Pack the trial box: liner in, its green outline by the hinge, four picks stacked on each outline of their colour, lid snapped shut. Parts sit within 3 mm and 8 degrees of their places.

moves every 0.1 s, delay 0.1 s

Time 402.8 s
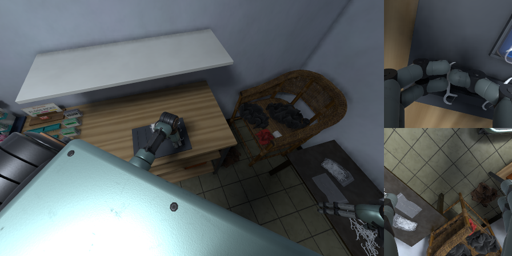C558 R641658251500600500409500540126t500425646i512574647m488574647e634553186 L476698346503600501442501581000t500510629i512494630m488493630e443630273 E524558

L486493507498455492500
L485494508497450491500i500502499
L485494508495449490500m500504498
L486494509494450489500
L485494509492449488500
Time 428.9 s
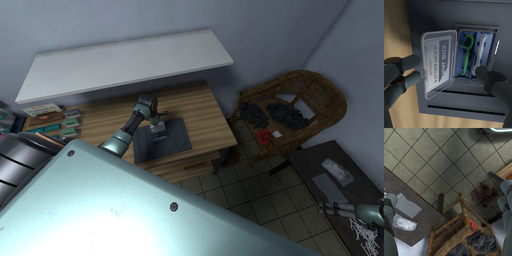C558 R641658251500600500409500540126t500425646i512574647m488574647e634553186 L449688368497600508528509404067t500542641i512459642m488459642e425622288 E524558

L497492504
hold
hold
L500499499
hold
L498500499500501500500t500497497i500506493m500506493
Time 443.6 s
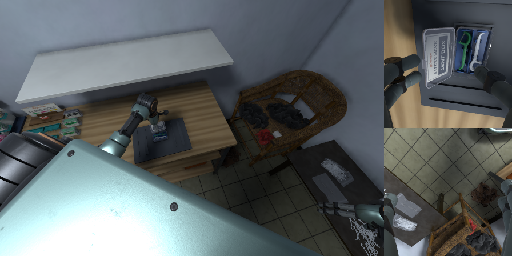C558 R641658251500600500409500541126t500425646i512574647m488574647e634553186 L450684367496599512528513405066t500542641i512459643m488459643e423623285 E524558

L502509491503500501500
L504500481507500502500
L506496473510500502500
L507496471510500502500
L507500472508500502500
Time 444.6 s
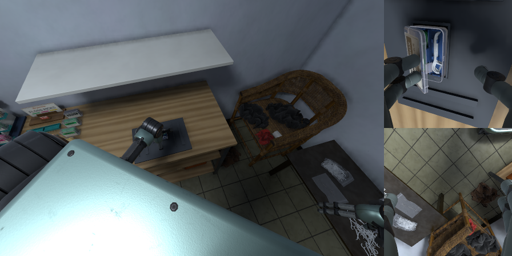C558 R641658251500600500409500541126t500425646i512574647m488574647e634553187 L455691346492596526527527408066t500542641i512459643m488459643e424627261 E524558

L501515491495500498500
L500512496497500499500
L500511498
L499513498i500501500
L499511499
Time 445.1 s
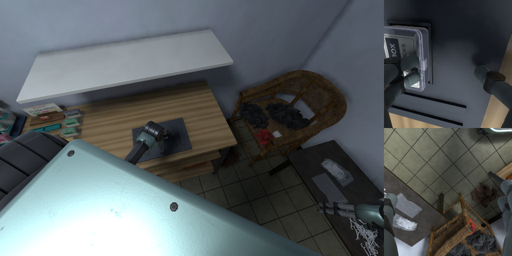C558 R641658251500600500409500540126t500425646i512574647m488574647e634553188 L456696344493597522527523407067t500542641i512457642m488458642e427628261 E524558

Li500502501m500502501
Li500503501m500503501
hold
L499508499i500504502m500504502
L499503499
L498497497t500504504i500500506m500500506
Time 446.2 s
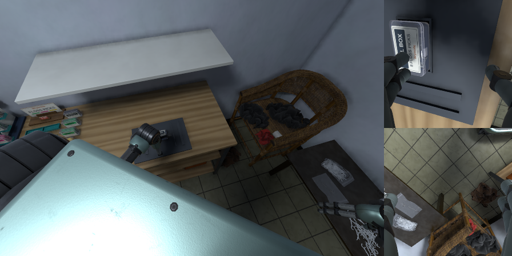C558 R641658251500600500409500540126t500425646i512574647m488574647e634553186 L455686337497596529527529408105t500561646i512439648m488438648e417624251 E524558

L497479484507501496500t500507500i500495499
L499490494
hold
L499500501500500500500
hold
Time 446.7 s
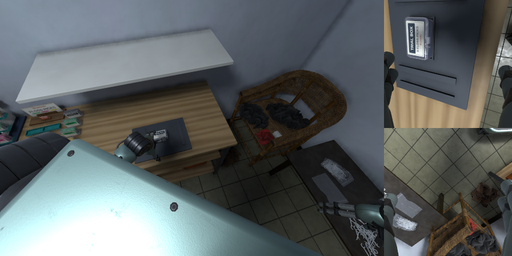C558 R641658251500600500409500541126t500425646i512574647m488574647e634553187 L454677331503592539528537411126t500575646i512426646m488427646e406616243 E524558

hold
hold
L499500499
hold
hold
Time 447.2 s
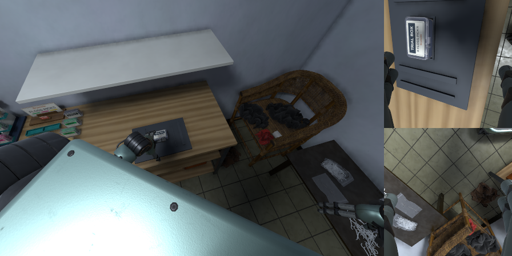C558 R641658251500600500409500540126t500425646i512574647m488574647e635553187 L454677331503592540528537412126t500575646i512426646m488427646e406616244 E524558

hold
hold
hold
hold
hold
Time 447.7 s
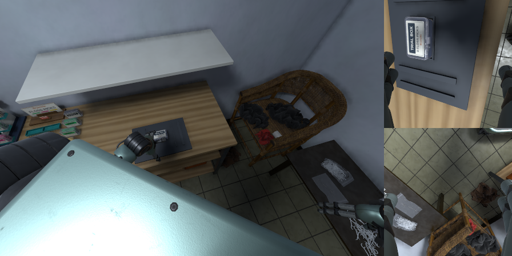C558 R641658251500600500409500540126t500425646i512574647m488574647e634553187 L454677331503592539528537411126t500575646i512426646m488427646e406616244 E524558

done
